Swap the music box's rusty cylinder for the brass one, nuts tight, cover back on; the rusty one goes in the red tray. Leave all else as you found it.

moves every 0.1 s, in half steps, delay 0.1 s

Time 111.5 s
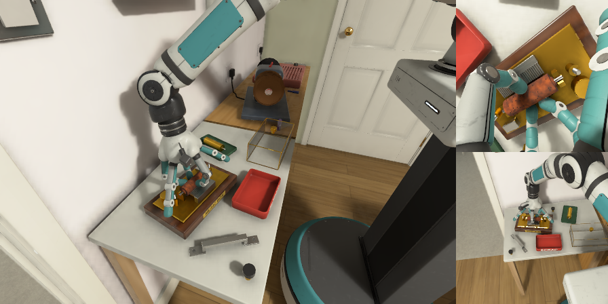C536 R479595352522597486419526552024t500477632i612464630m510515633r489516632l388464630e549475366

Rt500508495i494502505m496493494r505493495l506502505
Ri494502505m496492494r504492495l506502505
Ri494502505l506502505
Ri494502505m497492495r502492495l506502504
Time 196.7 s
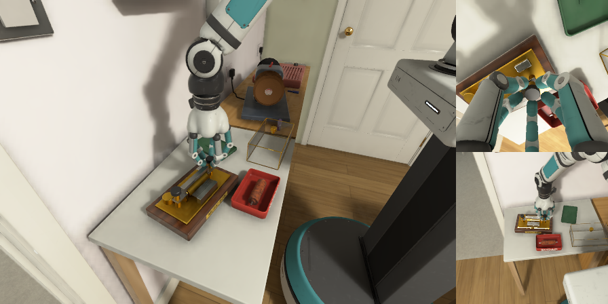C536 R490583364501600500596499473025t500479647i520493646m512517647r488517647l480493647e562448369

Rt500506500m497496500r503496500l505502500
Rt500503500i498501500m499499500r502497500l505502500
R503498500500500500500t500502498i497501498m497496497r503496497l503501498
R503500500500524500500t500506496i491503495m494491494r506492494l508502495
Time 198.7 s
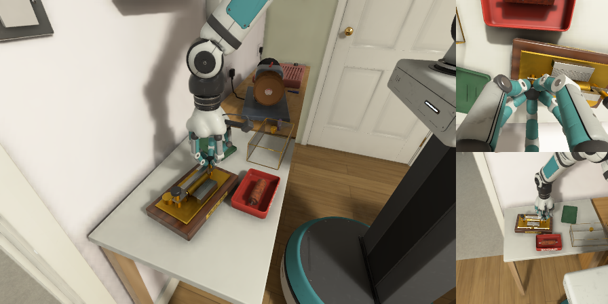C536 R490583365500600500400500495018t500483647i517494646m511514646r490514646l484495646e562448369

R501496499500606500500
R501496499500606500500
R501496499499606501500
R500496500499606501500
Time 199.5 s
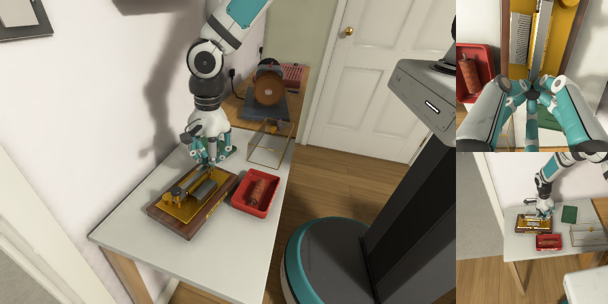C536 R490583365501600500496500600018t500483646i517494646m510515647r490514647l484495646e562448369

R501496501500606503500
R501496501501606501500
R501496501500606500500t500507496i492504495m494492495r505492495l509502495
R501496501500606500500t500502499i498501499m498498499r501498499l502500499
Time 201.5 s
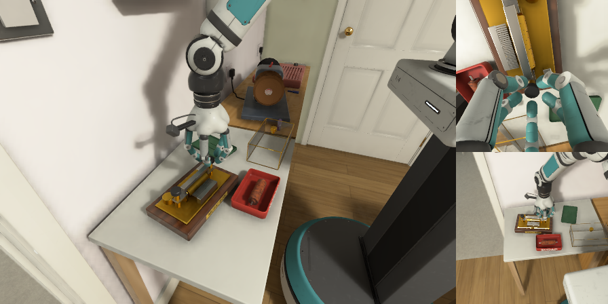C536 R490582364500600500494500600032t500476647i523493647m514520646r486519646l477493647e562447368

R503498503500396500500
R503498503500396500500
R501498501500396500500
R501498501499396499500
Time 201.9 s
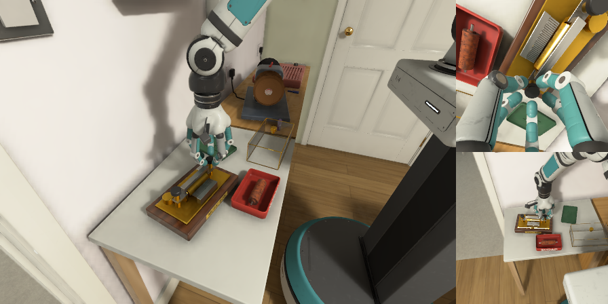C536 R490582365500600501425500567032t500476647i523493647m514520646r486519646l477493647e562447368

R501498501499398499500
R501498501499398501500
R503498500499396501500
R504498501500396500500
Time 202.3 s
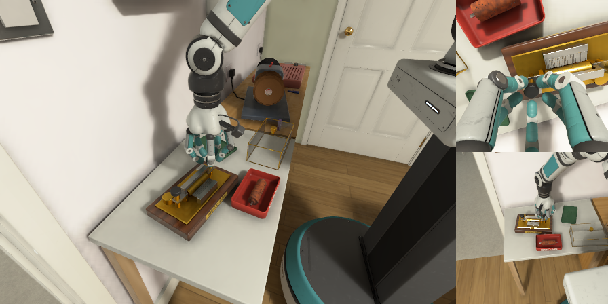C536 R490582364500600500400500495032t500476647i523493647m514520646r486519646l477493647e562447369

R503498503500396500500
R501498501500396500500
R501496501500398500500
R501496501500398500500
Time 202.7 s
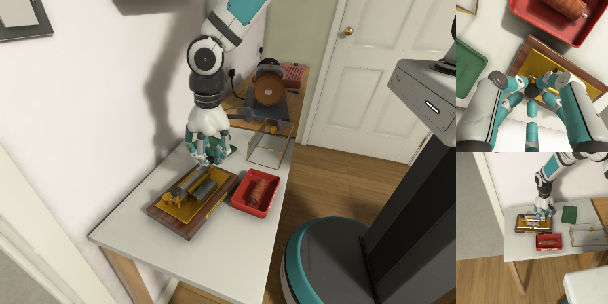C536 R490582365500600500433500426032t500476647i523493647m514520646r486519646l477493647e562447369

R501498501500396500500
R503500500500396500500
R503500500500396500500
R501502501499396501500
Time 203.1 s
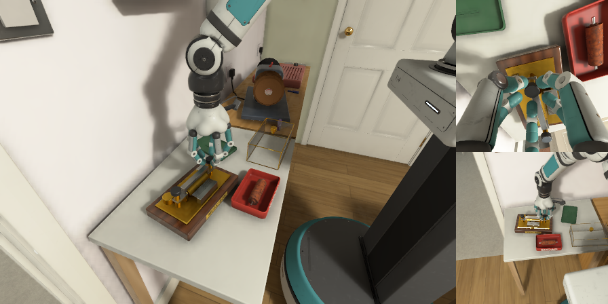C536 R490582364501600500504500400032t500476647i523493647m514520646r486519646l477493647e562447369

R503502503499398501500
R503502503500398500500
R501502501500396500500t500503500i497500500m499498500r501498500l503501500
R503500500500396500500t500505500i495501500m497497500r503496500l506502500
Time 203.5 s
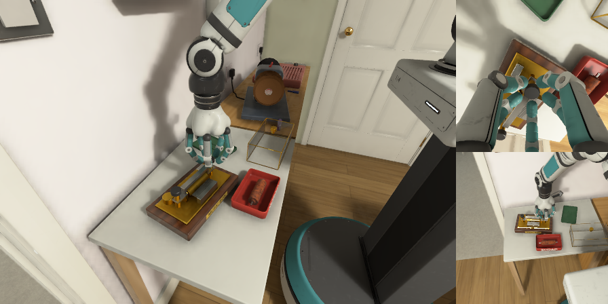C536 R490583365501600500573500432032t500476647i523493647m514520646r486519646l477493647e562448369

R503498500499404501500t500505500m497497500
R501498501499440501500t500505500i495502500m497496500r503496500l506502500
R503498503t500505500i497501500m497496500r503496500l506502499
Rt500505500i500500499m498496500r503496500l506502500
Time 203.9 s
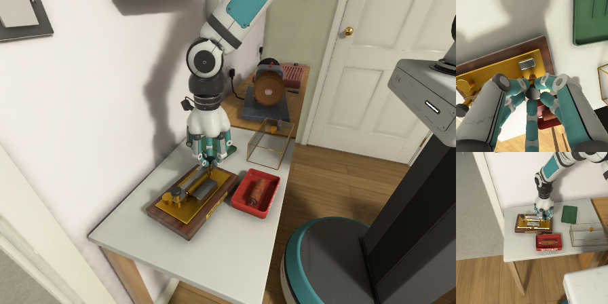C536 R490583365500600500598500481022t500482647i518494647m512516647r489515647l483495647e562448369

R504498501500500500500t500502499i496501498m499497499r502498499l504501498
R504500501500506500500t500506496i490503495m496493495r505494495l509503494
R503500503500544500500t500510494i486505493m492489492r508490492l514504491
R501498501500584500500t500511494i486505493r508489492l514505491
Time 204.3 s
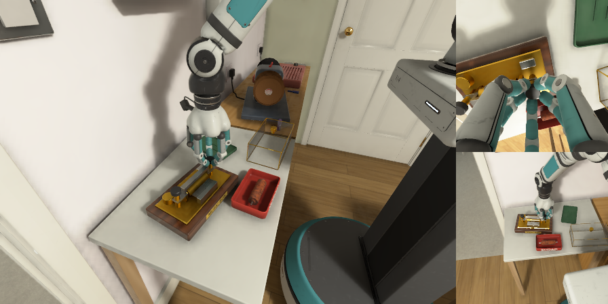C536 R490583364500600500597500476019t500483647i517494646m511515646r490514646l484495647e562448369

R501498501500602500500t500510494r507490493l514504492
R504498501500606500500
R504498501500606500500
R503498500500604500500
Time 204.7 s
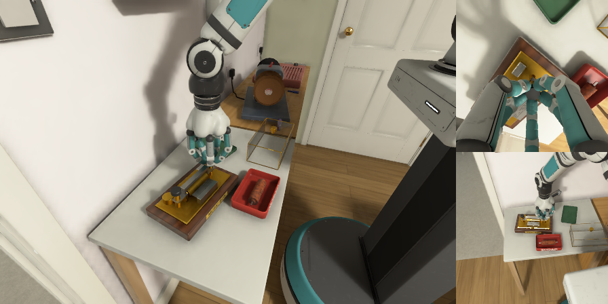C536 R490583365500600500553500415018t500483646i517494646m511515646r490514646l484495647e562448369

R503496500500604500500
R503496500500606500500
R503498500500606500500
R503498500500606500500
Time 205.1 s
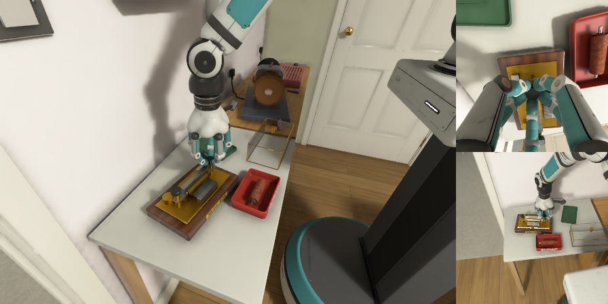C536 R490583365500600500477500403018t500483646i517494646m511515646r490514646l484495647e562448369

R503496500500606500500
R503496500499604501500
R503496500499604501500
R501496499500606500500
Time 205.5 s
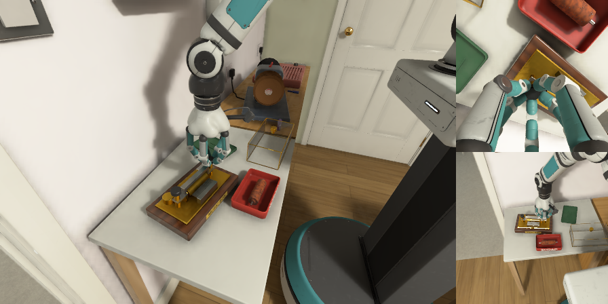C536 R490583365500600500415500448018t500483646i517494646m510515646r490514646l484495647e562448369

R501496499500606500500
R501496499499606501500
R501496499499606501500t500509495i488505493l515503492
R500496500500604500500
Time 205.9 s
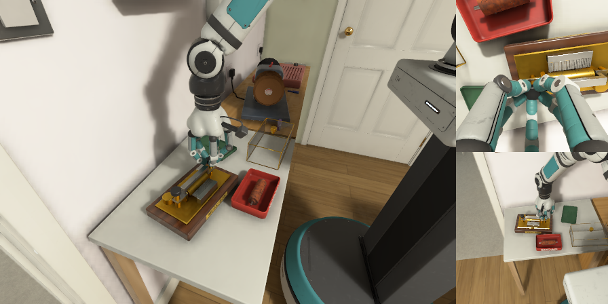C536 R490583365500600500403500525018t500483646i516494646m510515646r490514646l484495647e562448369

R500496500500604500500
R500496500500606500500
R500496500499606501500
R500496500500606503500
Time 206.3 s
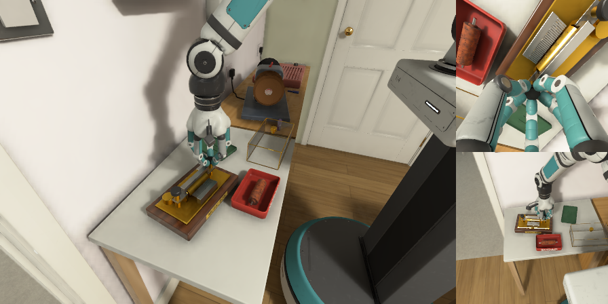C536 R490583365501600500449500586018t500483646i516495646m510515646r489514646l484495647e562448369

R500496500501606501500
R500496500500604500500
R501496501500604500500
R501496501500606500500
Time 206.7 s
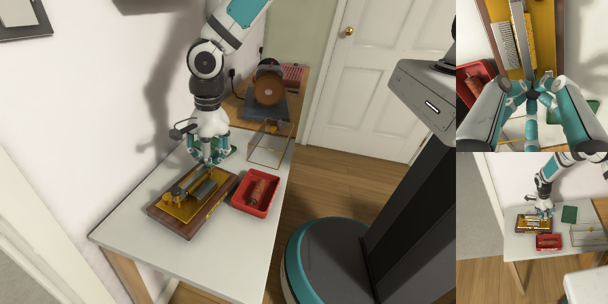C536 R490583364500600500526500597018t500483646i517495646m510515646r489514646l484495647e562448368

R501496501499606501500t500508496i489504495m494490494r507491494l513503493
R501496501500606503500t500504498i495502498m497496498r503496498l506501497
R501496501500604500500t500499500i499500500m499500500r499500500l499500500
R501496501500578500500i500500499m500501500
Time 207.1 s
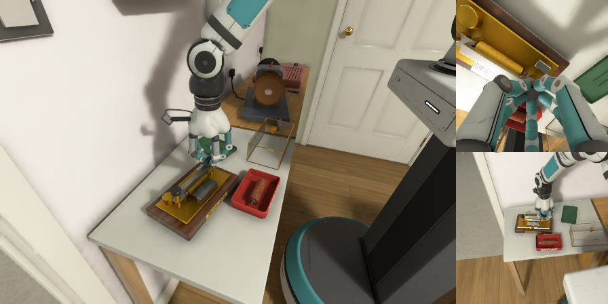C536 R490583364500600500587500549019t500483646i517494647m511515646r489514646l484495647e562448369

R503498503500536500500t500499500i501500500r499500500
Ri501500499m501501499r500500499l500499499
Rt500498500i502500500r499502500l499499500
Rt500495499i505499499m503504499r497504499l496498499
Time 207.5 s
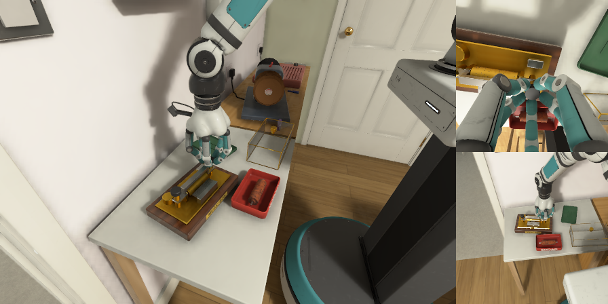C536 R490583365500600500597500525022t500481647i518494646m511517646r488515646l482495647e562448369

Ri504499500m502503500l496498500
Rt500497500m501502501r499502500
R501498501500490500500m501500501l497499501
R501496501500452500500t500499501r500501501l498500500
